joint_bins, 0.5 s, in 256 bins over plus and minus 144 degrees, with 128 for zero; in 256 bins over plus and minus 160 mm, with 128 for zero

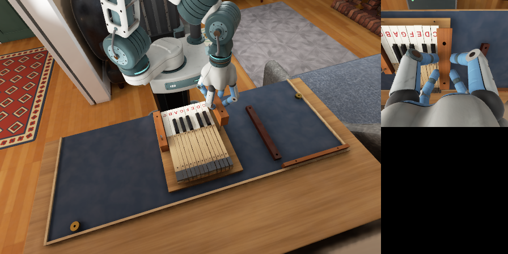R joints 54 -105 6 121 0 53 7, 355 109 142, 0 0 -100, 72 69 0, 38, tips 0 -29 156, 29 0 156, 0 29 156, -29 0 156. Torso joints 540. Base. Camera 751 -75 621, -55 11 -83, 29 96 -6

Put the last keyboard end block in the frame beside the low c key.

128 128 129 129 128 126 128 38 128 128 128 128 128 128 128 128 128 128 128 128 128 128 128 128
